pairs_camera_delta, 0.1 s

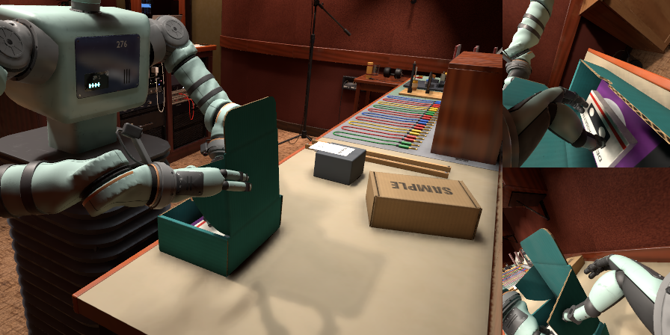R -49 22 695, 26 6 96, 97 3 -26, 68, tips 13 -2 104, 18 79 106, 3 78 105. L -60 93 850, 28 95 16, 47 -28 84, 56, tips 11 -6 105, 17 -76 105, 3 -73 105. Base. Camera 1278, 4 -93 -36

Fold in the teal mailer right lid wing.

R: position x=+7 y=-9 z=+8 rotation rx=+0.8 ry=-0.3 rz=+0.8 grip=-11 thumb thumb_x=+0 thumb_y=+7 thumb_z=+1 index index_x=+0 index_y=-4 index_z=+0 middle middle_x=+0 middle_y=-5 middle_z=+0 | L: position x=+2 y=+6 z=+2 rotation rx=+0.6 ry=-0.1 rz=-0.1 grip=-4 thumb thumb_x=+2 thumb_y=-2 thumb_z=+0 index index_x=+1 index_y=+3 index_z=+0 middle middle_x=+0 middle_y=-1 middle_z=+0 | base forward=+0 left=+0 turn_left=+0.0
